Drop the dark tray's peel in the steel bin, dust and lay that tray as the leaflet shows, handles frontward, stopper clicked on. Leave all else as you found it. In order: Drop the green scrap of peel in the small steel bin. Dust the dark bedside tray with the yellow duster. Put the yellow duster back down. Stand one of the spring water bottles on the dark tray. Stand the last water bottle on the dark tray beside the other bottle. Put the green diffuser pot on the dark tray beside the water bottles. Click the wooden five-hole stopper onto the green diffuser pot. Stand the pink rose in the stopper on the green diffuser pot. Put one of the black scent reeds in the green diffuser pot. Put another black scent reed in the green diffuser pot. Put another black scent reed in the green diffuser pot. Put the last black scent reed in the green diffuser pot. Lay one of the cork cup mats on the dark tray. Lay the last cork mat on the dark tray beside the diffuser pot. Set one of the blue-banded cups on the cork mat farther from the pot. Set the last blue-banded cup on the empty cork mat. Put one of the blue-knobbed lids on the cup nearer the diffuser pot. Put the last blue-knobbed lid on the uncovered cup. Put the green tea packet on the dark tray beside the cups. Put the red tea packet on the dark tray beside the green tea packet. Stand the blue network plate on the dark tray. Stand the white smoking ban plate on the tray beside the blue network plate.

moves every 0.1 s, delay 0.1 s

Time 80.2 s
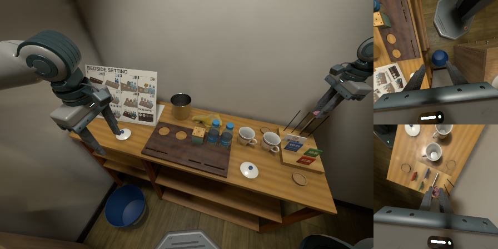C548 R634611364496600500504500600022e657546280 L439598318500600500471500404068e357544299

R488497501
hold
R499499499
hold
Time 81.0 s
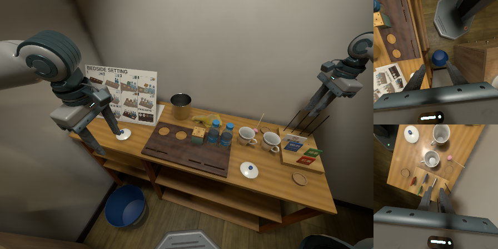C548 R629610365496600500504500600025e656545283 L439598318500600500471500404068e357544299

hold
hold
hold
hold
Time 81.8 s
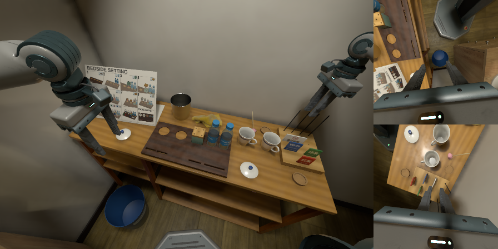C548 R629610365496600500504500600025e656545283 L439598318500600500471500404068e357544299

R491500502500506500527
R482501506500513501500
R470503511501522502500
R462505515501530503500
R456507517501535503500
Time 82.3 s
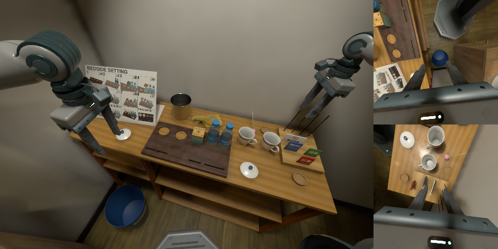C548 R624610367495600501516500599052e655545286 L439598318500600500471500404068e357544299

R454509518502538503500
R453511518502540503500
R455514519503540504500e485499525
R457519518503540504500
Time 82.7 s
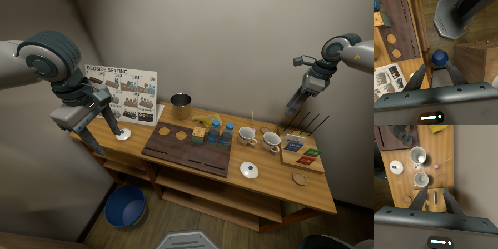C548 R610614373493600505555500583052e651545293 L439598318500600500471500404068e357544298

R461525517504540503500
R468533514504540502500
R475540511504540502500
R483546507504538502500
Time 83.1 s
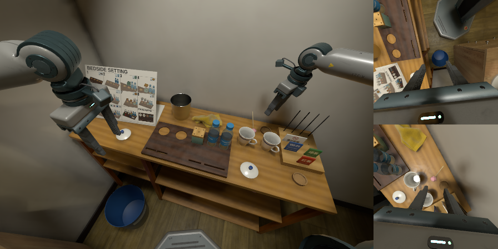C548 R597622379494599511587500550052e647546300 L439598318500600500471500404068e357544299

R488550505504533502500
R493553502503523501500e491518513
R496554501
R499547500
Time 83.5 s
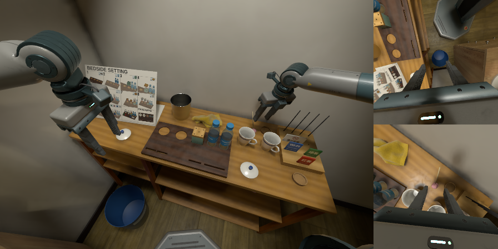C548 R592638382498599517599500514052e644552304 L439598318500600500471500404068e357544298

R500536499
R500521499
hold
hold
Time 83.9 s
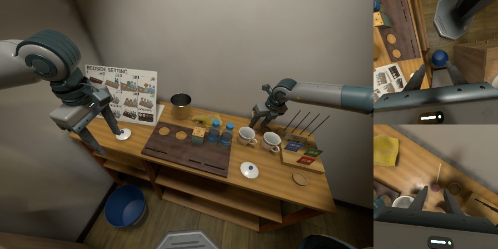C548 R592652382498598517600500510052e642557306 L439598318500600500471500404068e357544298

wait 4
R500499499
hold
hold
R500505499
R500512499
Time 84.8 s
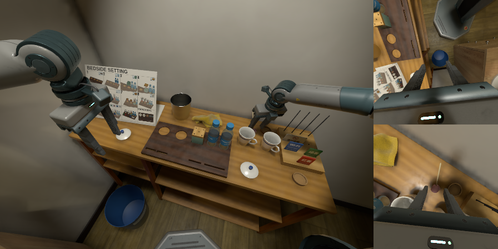C548 R592653382498598518600500510052e642558306 L439598318500600500471500404068e357544298

R500518499
R500521499
R500519499
R500515499
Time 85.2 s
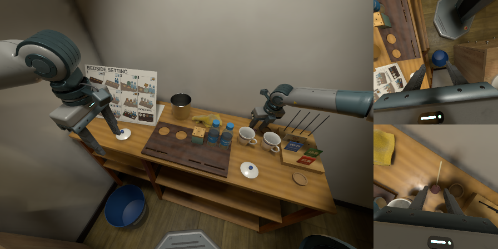C548 R592658382498598517600500510052e641560307 L439598318500600500471500404068e357544298

R500509499
hold
hold
hold
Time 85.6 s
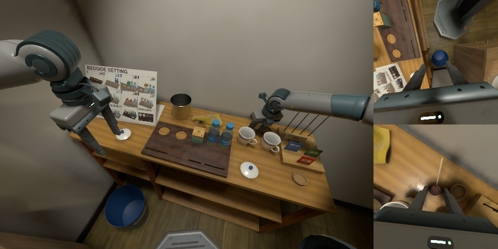C548 R592662382498598517600500510052e641562307 L439598318500600500471500404068e357544298

hold
R499499499500500500473
hold
hold
hold
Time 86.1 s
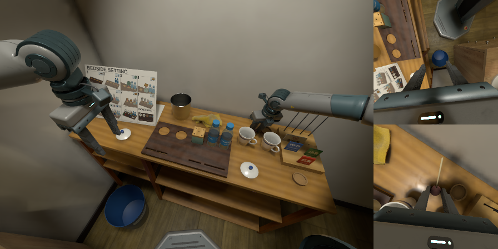C548 R592662382498598517600500510034e640562308 L439598318500600500471500404068e357544298

R500493499
R500482499
R494469500499499500500
R484458502497498500500e493480510
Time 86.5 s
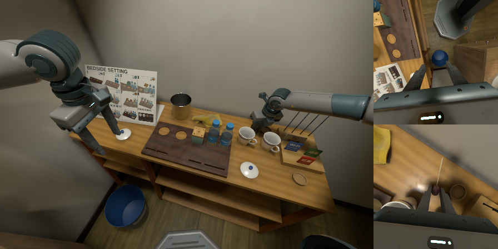C548 R592661382498598517600500510027e641561307 L439598318500600500471500404068e357544298

R470456504494495499500e481480523
R455460506490492498500e468481535
R444468507486490497500
R439474508484489497500
